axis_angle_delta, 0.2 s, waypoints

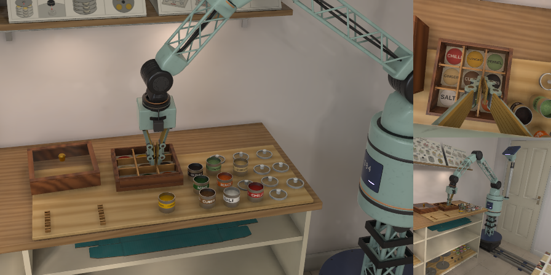R 899 -131 55, 0 -17 -98, -100 3 0, 5. Camera 1190 1565 1066, -24 -85 -47, -97 26 2

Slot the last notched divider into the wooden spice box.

position: 0.0 0.0 0.0; rotation: -0.99 0.11 0.08 0.9; gripper: 1.6
